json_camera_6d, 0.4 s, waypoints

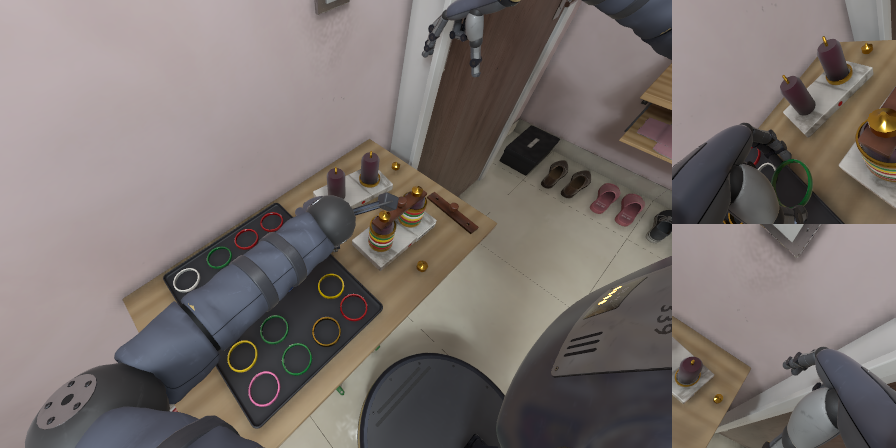R 236 -336 619, 3 57 82, -65 -61 45, 96, tips 15 -12 123, 24 105 124, 6 106 125, -10 40 66, -22 39 60. L -14 19 653, 7 56 83, 32 77 -55, 53, tips 15 -10 124, 24 -78 125, 7 -79 125, -10 -41 60, -21 -41 54. Base. Camera 645, -3 -57 -82
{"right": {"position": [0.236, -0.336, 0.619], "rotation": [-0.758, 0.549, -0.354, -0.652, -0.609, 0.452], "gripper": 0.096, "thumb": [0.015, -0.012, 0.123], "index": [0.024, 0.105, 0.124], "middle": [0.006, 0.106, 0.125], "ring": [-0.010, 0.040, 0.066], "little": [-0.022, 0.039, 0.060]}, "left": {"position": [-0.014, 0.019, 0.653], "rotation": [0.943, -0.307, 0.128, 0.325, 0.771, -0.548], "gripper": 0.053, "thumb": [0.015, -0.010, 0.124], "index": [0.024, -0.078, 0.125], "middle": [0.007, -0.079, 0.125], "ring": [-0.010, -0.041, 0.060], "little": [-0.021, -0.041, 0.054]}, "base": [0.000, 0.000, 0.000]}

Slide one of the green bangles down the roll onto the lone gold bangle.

{"right": {"position": [0.236, -0.336, 0.619], "rotation": [-0.757, 0.548, -0.355, -0.652, -0.610, 0.450], "gripper": 0.096, "thumb": [0.015, -0.012, 0.123], "index": [0.024, 0.105, 0.124], "middle": [0.005, 0.106, 0.125], "ring": [-0.010, 0.040, 0.066], "little": [-0.021, 0.039, 0.060]}, "left": {"position": [0.048, -0.127, 0.690], "rotation": [0.949, -0.307, 0.067, 0.291, 0.779, -0.555], "gripper": 0.038, "thumb": [0.015, -0.016, 0.124], "index": [0.024, -0.075, 0.125], "middle": [0.007, -0.077, 0.125], "ring": [-0.010, -0.041, 0.060], "little": [-0.021, -0.040, 0.055]}, "base": [0.000, 0.000, 0.000]}
